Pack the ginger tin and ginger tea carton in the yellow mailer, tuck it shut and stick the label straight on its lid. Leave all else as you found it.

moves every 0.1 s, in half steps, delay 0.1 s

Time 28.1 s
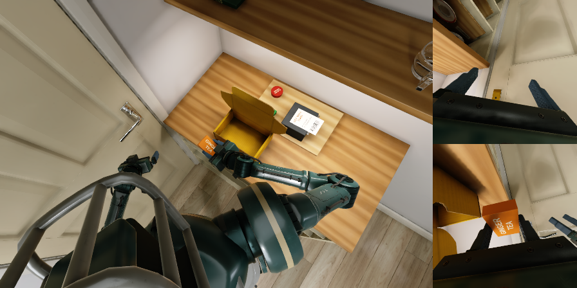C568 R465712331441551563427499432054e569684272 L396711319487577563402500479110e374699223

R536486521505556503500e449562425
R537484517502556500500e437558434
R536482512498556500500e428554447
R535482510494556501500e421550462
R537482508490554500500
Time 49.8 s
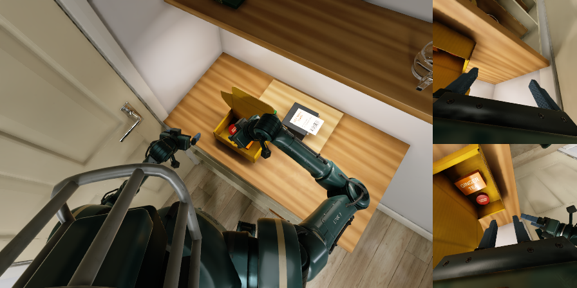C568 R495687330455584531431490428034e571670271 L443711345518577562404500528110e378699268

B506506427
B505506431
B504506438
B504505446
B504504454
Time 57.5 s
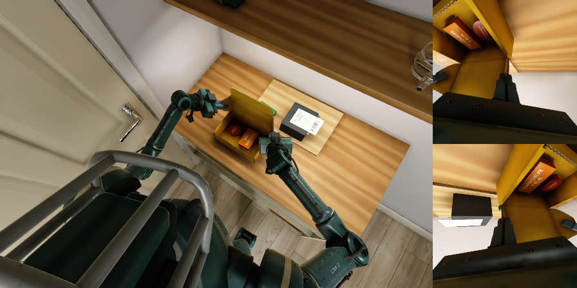C568 R528706338511567574401502512002e565683237 L483707370567568530460499592002e401699303

R485504501504542499500e451532534 L508504483506460493500
R483506502507542497500 L510504484506460491500
R482506500509540498500 L510506484509462488500
R482508500513536495500 L508508481512464484500
R480510498518532492500 L506510481517468479500
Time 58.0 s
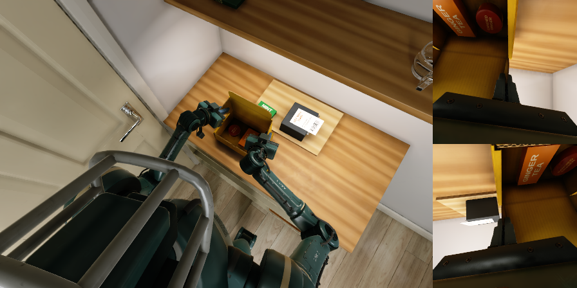C568 R525707338541558570413501550002e550692244 L484708367554560559428498569002e409706285

R481514494523524487500 L504516480522476474500
R479518491528516484500e468518495 L501518480527484473500
R480520489531510480500e480514489 L499522479533494473500
R482522490532504478500 L498524481533500473500
R485518493525498479500 L500522484530502478500
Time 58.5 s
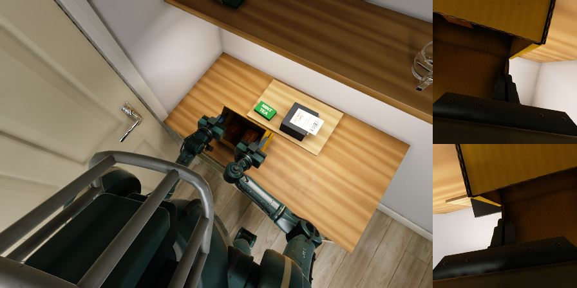C568 R522711335561528574423497564002e542697242 L482711363555530578418502557002e407708262

R486514497518496484500 L501520486522502484500
R490508500508496492500
L506510493
hold
hold
R495502505498496500540
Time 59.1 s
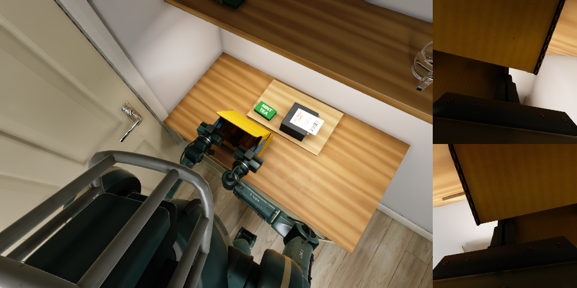C568 R521713334562517577423497563003e541698241 L482713361556518581418502557002e406707258

R493502505498496500540
R493500503498498500540
R498500502498500500538
hold
R502502500
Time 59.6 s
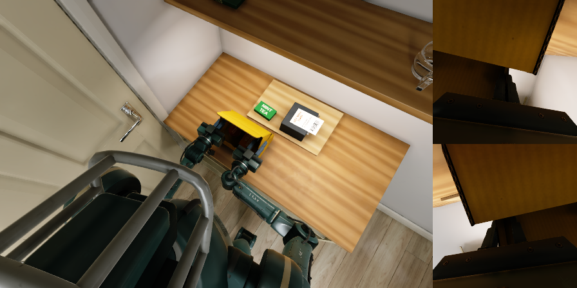C568 R520713334561517577422497563030e541698241 L482713361557517580418502558002e406707258

hold
hold
R498500498
R486496482
R473494465498498500500
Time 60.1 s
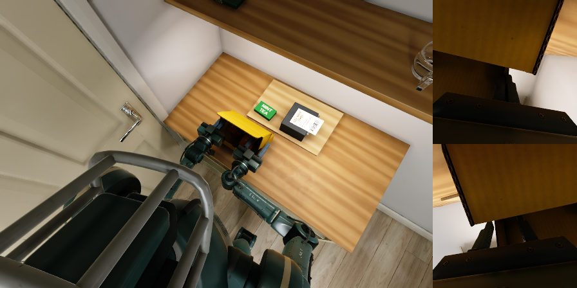C568 R520713334561517577422498563051e541698241 L482713361557517580418502558002e406707258

R473494465490496500500
R483498474480496499500e505500495
R493504478465492500500e515494499
R499506477455488500500e521492499
R507500471451484499500e528488494
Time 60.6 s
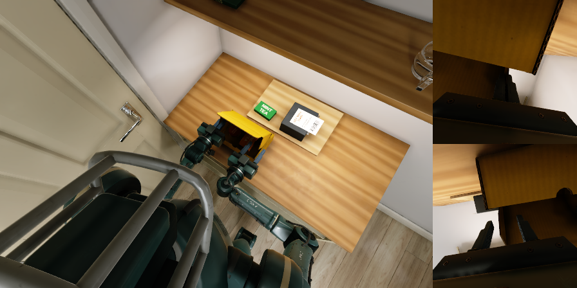C568 R514712326557532575419510557051e543698238 L482713361557517580418502558002e406708258

R512496464451480499500e534484493
R521488462453478500500e544480494
R529480463453476500500e548474496
R535468479457474501500
R539460499462472504500
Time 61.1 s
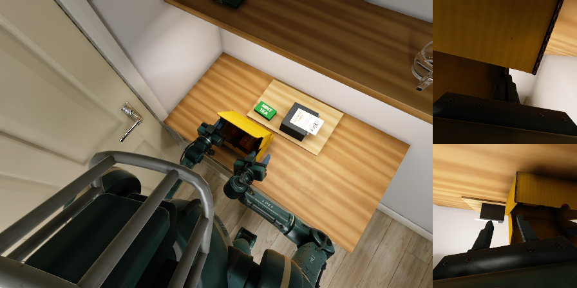C568 R518710317545561566411529534051e552694236 L482713361557517580418502558002e406708258

R541452519468470505500
R538444533472466508500
R529442545475462511500
R521442552478458514500
R508448557482456516500
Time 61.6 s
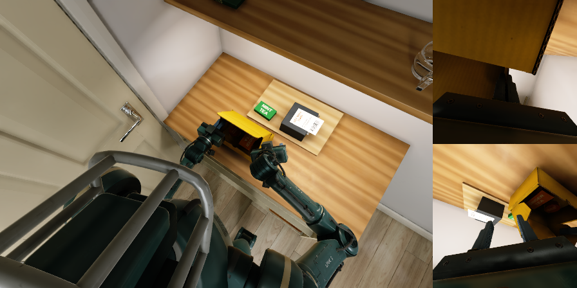C568 R529695324519581555404528492051e565679244 L482713361557517580418502558002e406708258

R491456559486454517500
R470466559489452520500 L504508501500500500500
R457476556493452521500
R447484554495450521500 L502506500
R442490548498452520500 L502506500
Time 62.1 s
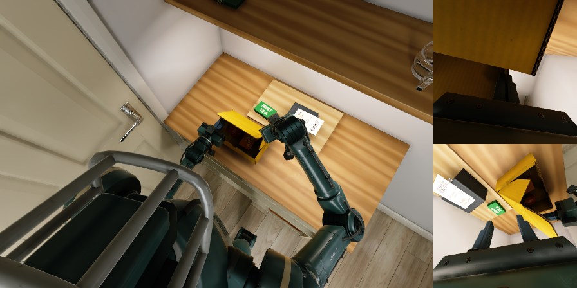C568 R524685338486587547412511453051e565672254 L482713361557516580418502558002e406707258

R440492540499454520500
R443494526500458518500
R454494504501468515500
R463500483502480509500
R466514468501490504500
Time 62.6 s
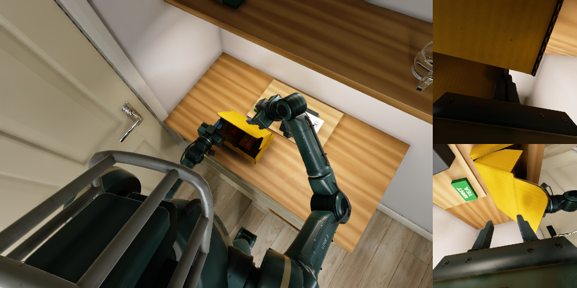C568 R508683345454583533438497421051e558671264 L482713361557516580418502558002e406707258

R470528462
R480536471
R486542480
R496548491
R504550501
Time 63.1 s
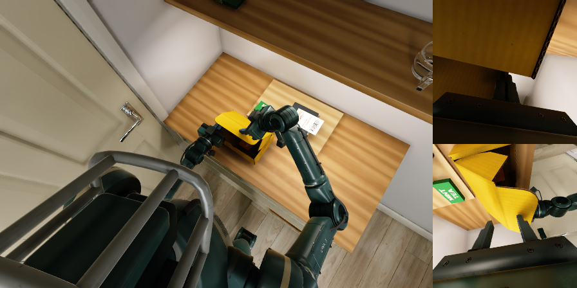C568 R503689339452581532440497420050e557676259 L482714360558515580419503558002e406707258

R513548513
R518542520
R513526515
R506514508 L500502500498500502500
hold
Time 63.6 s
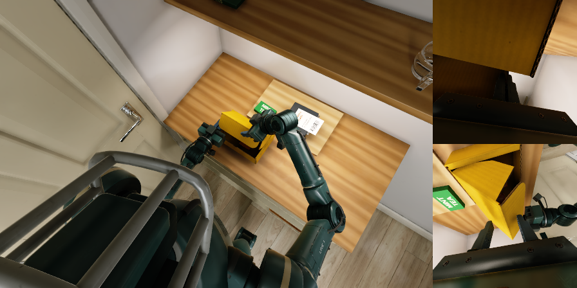C568 R504697341451581531441496419051e556678258 L483714361557516580418502558002e406708258

hold
hold
R505512497500500498482
R506516491
hold
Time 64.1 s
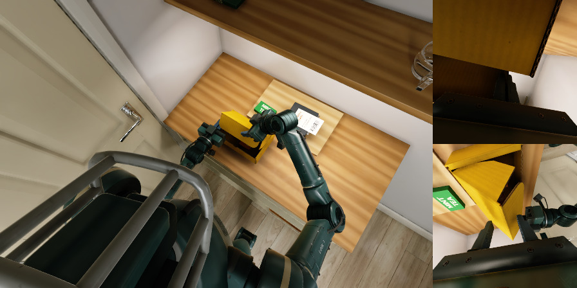C568 R504698340451581531441496419047e557679257 L482714361557516580419502558002e406708258

hold
L500502502
hold
R503508497496502499497
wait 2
L500502502498500502524
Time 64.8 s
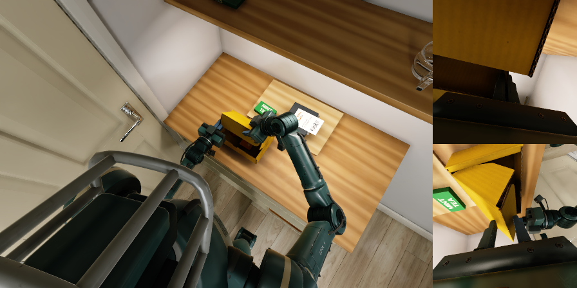C568 R505698340452581532441497420036e557679256 L483714361558516580419502558002e406707258

hold
hold
hold
R500508498498500500497
hold
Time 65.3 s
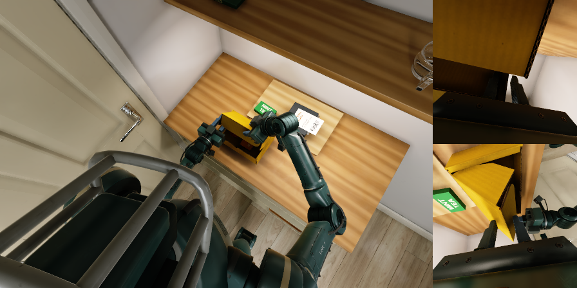C568 R505698340452582532441496420035e557679256 L482714361558518580419502558026e405708258

L501496496
L488492479
L474490461
L463486453
R502512502501502496500 L458488458
R498516498506502493500 L453494481
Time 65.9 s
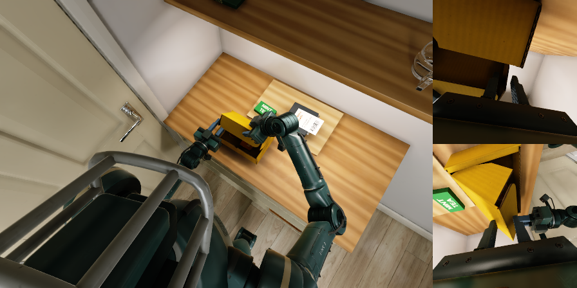C568 R505698339451581532441496419035e557679256 L476712353557517580419502558026e398705249

R495524493513502489500 L447498508
R493532486520500484497 L448502523
R494538482523500479500 L451502526
R493538484526502477497 L472502514
R493538486527502479500
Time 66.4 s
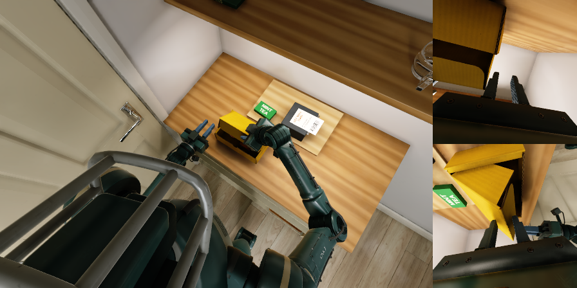C568 R502703337462580546442518421033e558684248 L463711355558517580419502558026e386703253

R495534487525500481497 L500500502
R496530489518500484500
R497522493513500489500
R499516496510500492497
R499514496508500494500
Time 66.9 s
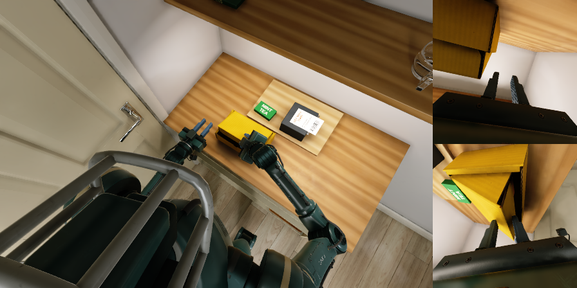C568 R501709334472575560446540426032e558688242 L463711355558517580419502558026e386703253

R499514496508502494500
R499514496508502494500
R501512496506500493500
R500512498506500493500
R500512498505500495497
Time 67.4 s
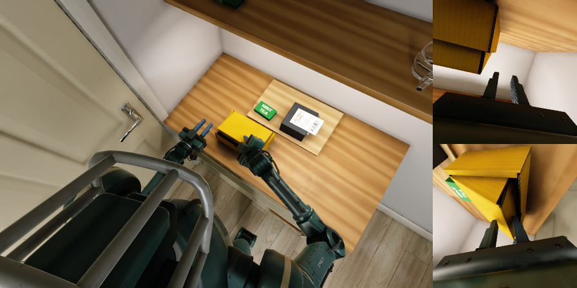C568 R500712333477571567448549430031e557690238 L463711355558517580419502558026e386703253

R500510498
hold
hold
hold
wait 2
R502502500498500500523
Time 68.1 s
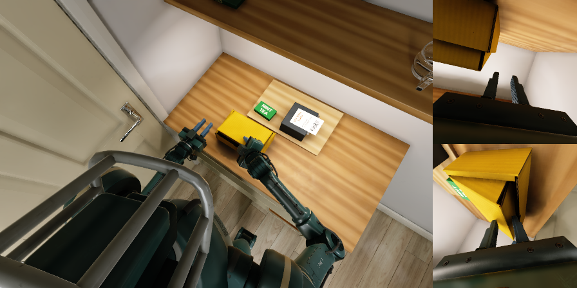C568 R500713333478570569449552431031e556691237 L463711355558517580419502558026e386703253

hold
hold
hold
hold
hold
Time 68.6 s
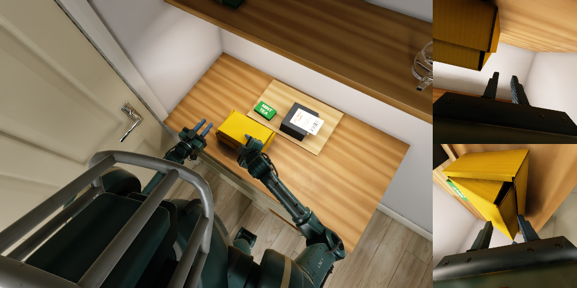C568 R500714333479570568449551431054e556690237 L463711356558517580419502558026e386703253

R497504493502500498500
R494514482507498495500
R493526478508498494500
R493534484
R496538489
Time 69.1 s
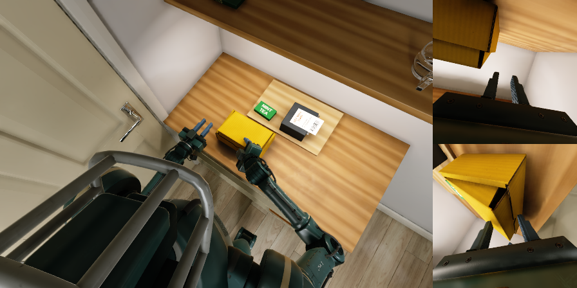C568 R499718330480568571452556433054e556692232 L463711355558517580419502558026e386703253

R497534493
R499526496
R500520500
R500516500
hold
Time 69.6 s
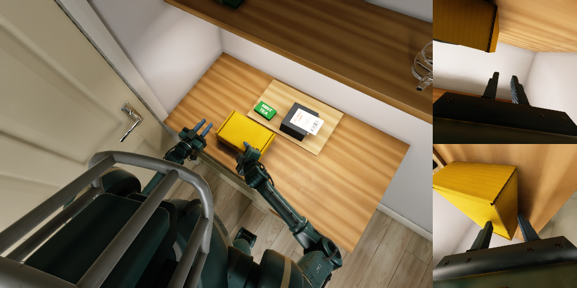C568 R499723329480568571452556433054e555694230 L463711355558517580419502558026e386703253

hold
R500484500498500500471 L507498497497498503490
R502460500 L512496494496498509500
R508444500500506492500 L516492491493498515500
R521448497501512480500 L521488490492498519500
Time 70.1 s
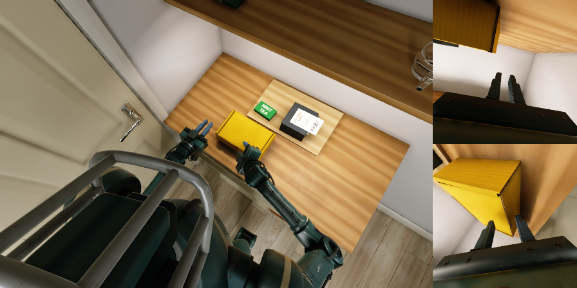C568 R499717329483568571452557434035e555693232 L465711354555523580418498557016e389704252

R540458495503520468500 L523486489489498520500
R559468495507524461500 L523484489487500522500
R569478495513526460500 L521484488485504521500
R575484496519524459500 L519484490485506519500
R580492498523522460500e515496477 L518484492485508519500
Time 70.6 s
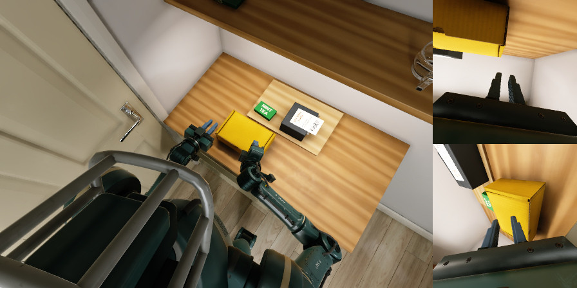C568 R515709327521560577462578449026e555693233 L471706351550543575420490559016e396706258

R587500497529518461500e524492468 L518484492483510519500
R597510499533512462500e531488454 L516482491481514518500
R604518501535508465500e533484446 L514482491480518518500
R611522500535502471500e537476447 L512482492480522516500
R613522501532496476500 L510484494478526514500
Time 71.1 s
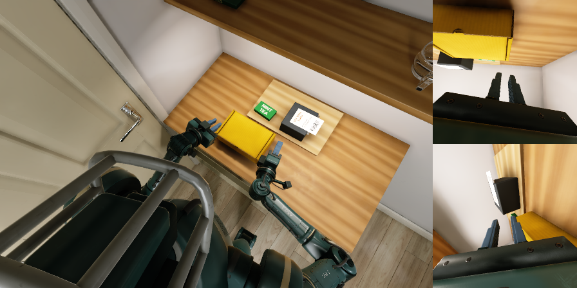C568 R538711327544528585484596476026e561690224 L475702349551561561430488570016e400707271

R615520501527490481500 L507484495479530512500
R610516504522488486500 L503486495482530508500
R592512509516486493500 L501488494485528505500
R569504513511488496500 L501490496487526501500
R544500524506492499500 L500492498490520500500
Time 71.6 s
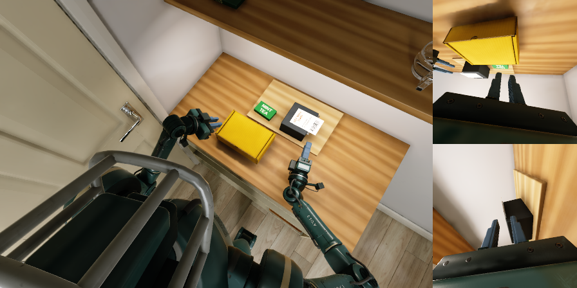C568 R567715329536503593499600497026e571681214 L476698348559573533454497589016e400704290

R524502532502496500500 L498494498494514501500
R509500523
hold
R498500500
hold
hold
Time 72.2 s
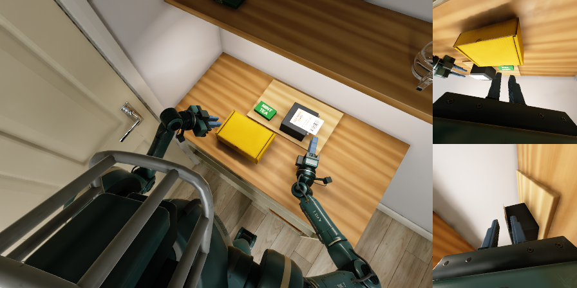C568 R570715333535502594499600498026e571681217 L476697347561574527460500591016e400703293

hold
R507500516
R511498531500498500500
R512498538e499496531
R511498533
R508500526
